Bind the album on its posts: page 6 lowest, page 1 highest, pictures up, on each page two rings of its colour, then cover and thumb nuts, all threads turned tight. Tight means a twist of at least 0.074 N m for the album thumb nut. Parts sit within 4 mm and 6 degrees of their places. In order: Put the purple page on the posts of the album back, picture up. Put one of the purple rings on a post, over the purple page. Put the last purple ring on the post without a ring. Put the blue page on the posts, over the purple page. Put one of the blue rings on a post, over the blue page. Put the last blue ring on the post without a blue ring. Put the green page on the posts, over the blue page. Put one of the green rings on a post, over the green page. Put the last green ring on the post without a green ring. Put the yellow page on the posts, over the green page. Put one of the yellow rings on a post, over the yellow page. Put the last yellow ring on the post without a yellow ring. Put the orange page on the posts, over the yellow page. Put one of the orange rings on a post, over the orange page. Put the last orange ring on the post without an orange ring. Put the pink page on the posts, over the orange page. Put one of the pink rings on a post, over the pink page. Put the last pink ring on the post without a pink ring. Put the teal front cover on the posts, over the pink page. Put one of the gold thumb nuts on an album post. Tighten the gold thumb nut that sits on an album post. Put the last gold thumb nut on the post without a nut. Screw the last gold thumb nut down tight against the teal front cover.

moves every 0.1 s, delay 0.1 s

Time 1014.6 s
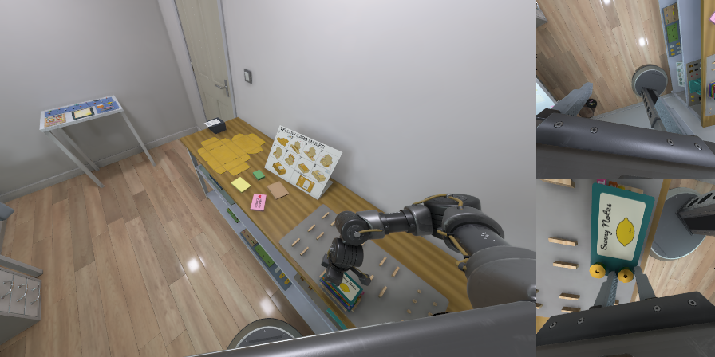C546 R553685304500600500455500411031e610595312 L370564292500600500599500511110e362485230 E493546

R504467501e500468518
R508462502e504457520
R518462504e513452512
R528465507e526456497
R534470508e535464484
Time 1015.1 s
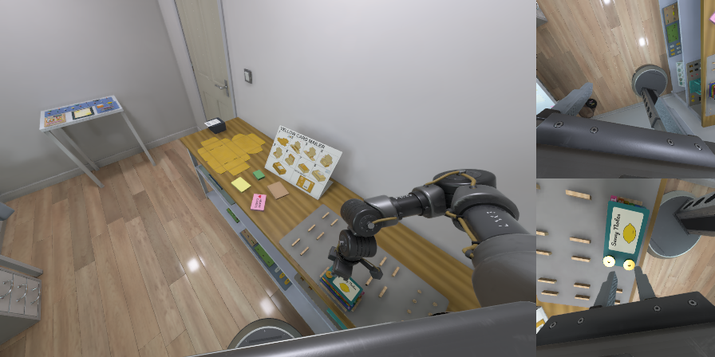C546 R559668305500600500455500411031e616574317 L371565292500600500599500511110e363485230 E493546

R533475507e536473478
R527481506e527480480
R518487505500500500500
R509494503
R502498501
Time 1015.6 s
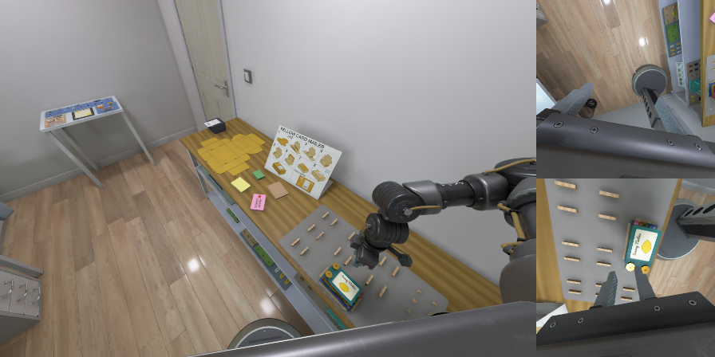C546 R572657308500600500455500411031e628565308 L370564292500600500599500511110e362485230 E493546

hold
hold
hold
hold
hold
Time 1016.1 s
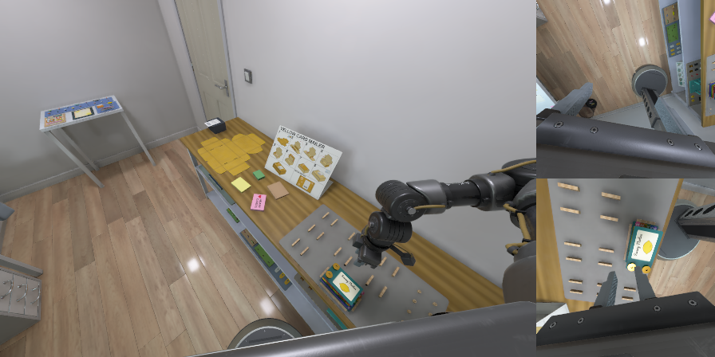C546 R572657308500600500455500411031e628565308 L370564292500600500599500511110e362485230 E493546

hold
R500500500
hold
hold
hold
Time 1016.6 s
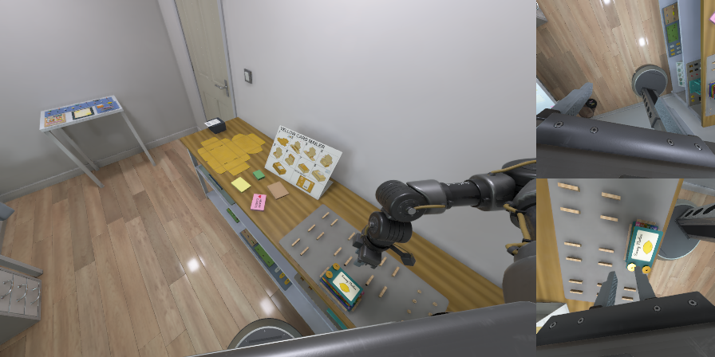C546 R572657308500600500455500411031e628565308 L370564292500600500599500511110e362485230 E493546

hold
hold
hold
hold
hold
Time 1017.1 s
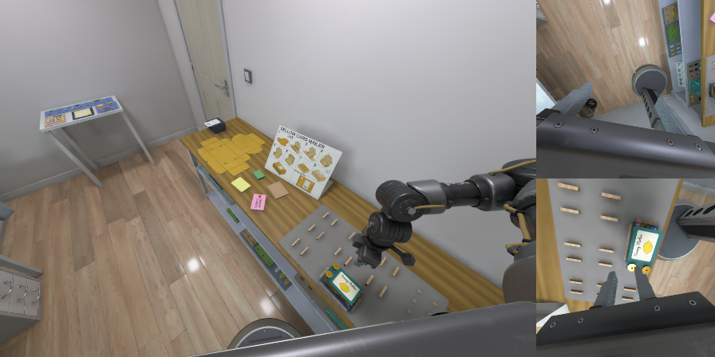C546 R572657308500600500455500411031e628565308 L370564292500600500599500511110e362485230 E493546

done
